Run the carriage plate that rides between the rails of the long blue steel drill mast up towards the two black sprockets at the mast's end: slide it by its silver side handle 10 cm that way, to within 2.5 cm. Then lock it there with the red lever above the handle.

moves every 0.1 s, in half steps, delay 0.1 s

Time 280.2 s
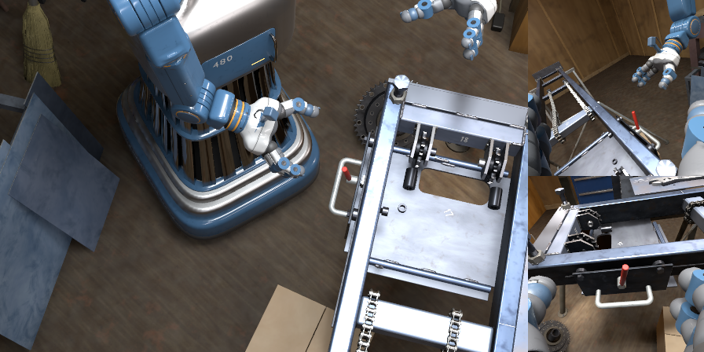C566 R515856428590538480472518406100t500438616i515561618m485560618e452759441 L578821466430508429435532569115t500572616i515429617m485429617e571763538

hold
hold
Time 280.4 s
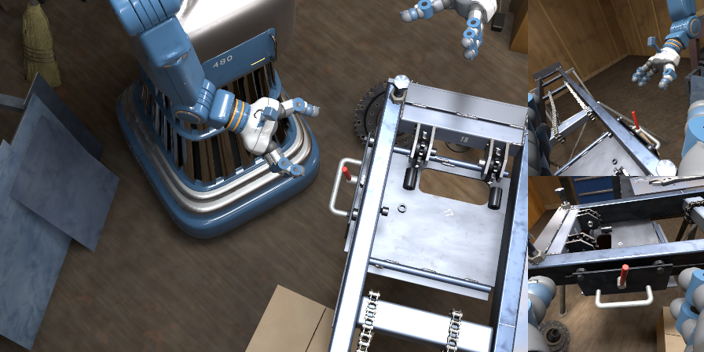C566 R515856428590538480472518406100t500438616i515561618m485560618e452759441 L578821466430508429435532569115t500572616i515429617m485429617e571763538

hold
hold
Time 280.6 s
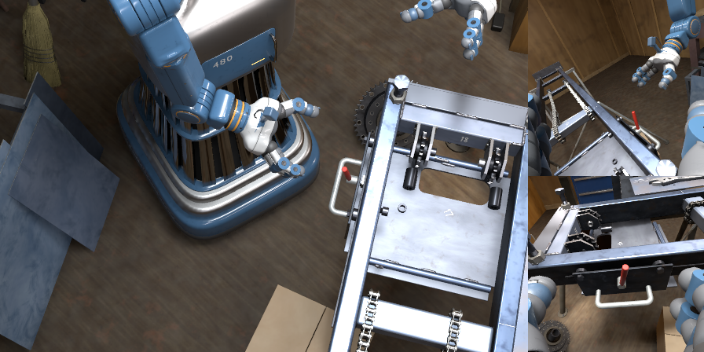C566 R515856428590538480472518406100t500438616i515561618m485560618e452759441 L578821466430508429435532569115t500572616i515429617m485429617e571763538

done
